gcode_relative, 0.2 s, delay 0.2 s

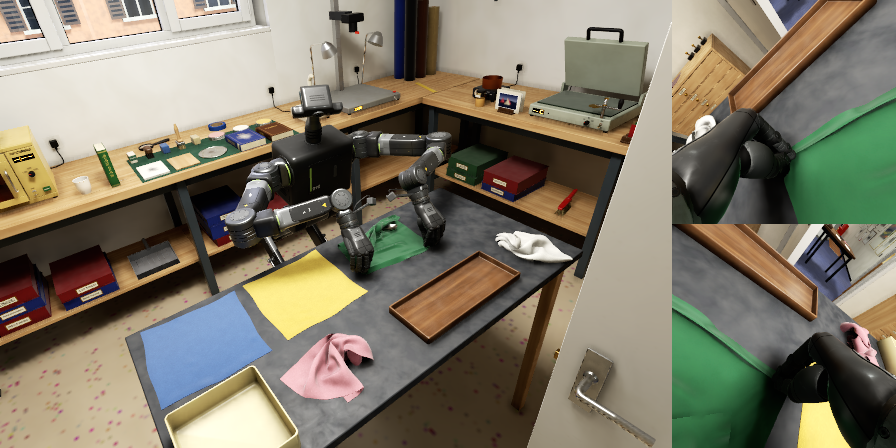R 541 -156 21, 0 -1 -100, 99 -14 0, 0, tips 15 44 124, 22 48 125, 4 52 126, -13 47 122, -28 49 110. L 583 82 20, 0 0 -100, -99 11 1, 0, tips 12 -48 123, 22 -47 125, 4 -51 126, -13 -47 122, -28 -49 109. Base. Camera 1325 -757 823, -71 46 -54, 58 81 -8

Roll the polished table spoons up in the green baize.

T1 G91 G1 X9.6 Y1.5 Z2.9
T2 G91 G1 X9.0 Y1.3 Z4.6
